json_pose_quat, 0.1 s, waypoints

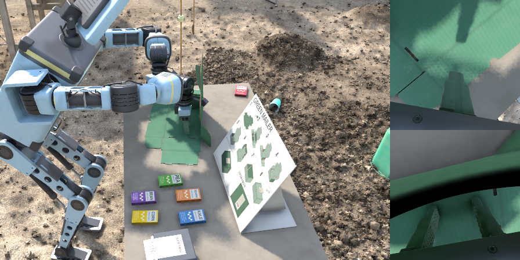R 593 -13 815, 10 1 -100, 8 -100 0, 50. L 457 104 865, 6 -19 -98, -73 -68 9, 0. Base. Camera 817 -1610 1948, -10 81 -58, 99 13 1
{"right": {"position": [0.593, -0.013, 0.815], "rotation": [0.001, -0.998, -0.039, -0.048], "gripper": 0.050}, "left": {"position": [0.457, 0.104, 0.865], "rotation": [0.077, 0.915, -0.392, 0.063], "gripper": 0.000}, "base": [0.000, 0.000, 0.000]}

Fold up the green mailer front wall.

{"right": {"position": [0.593, -0.012, 0.798], "rotation": [0.002, -0.998, -0.039, -0.048]}, "left": {"position": [0.414, 0.093, 0.851], "rotation": [0.037, 0.800, -0.599, 0.008]}, "base": [0.000, 0.000, 0.001]}
